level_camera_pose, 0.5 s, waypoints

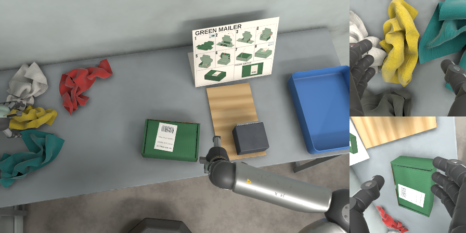R 145 1085 228, 4 89 45, -8 45 -89, 69, tips 0 -44 145, 23 43 147, 0 43 147, -23 43 147. L -618 1166 373, 11 96 24, 12 23 -97, 99, tips 0 59 145, 23 -57 147, 0 -57 147, -23 -58 147. Base. Camera 1302, 0 95 32, 100 0 0
R536771307504589545492545411069t500500500i500500500m500500500r500500500 L346792343511596524512523403099t500500500i500500500m500500500r500500500 B500500500

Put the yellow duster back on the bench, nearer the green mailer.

R538771306503589546492546412070 L347790342511596525512524404100 B515524499
